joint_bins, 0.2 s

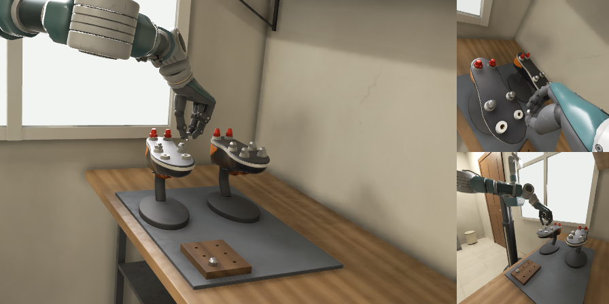R joints 104 88 -114 125 -120 52 -137, 457 -307 244, 0 0 -100, 100 9 0, 12, tips 15 33 124, 24 61 125, 6 58 125, -10 43 56, -22 41 51. Torso joints 751. Base. Camera -385 -1273 533, 69 68 -25, 72 -69 10

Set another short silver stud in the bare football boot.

125 126 127 126 125 125 128 0 128 126 129 128 129 129 128 128 128 128 128 129 128 128 128 128 128 128 128
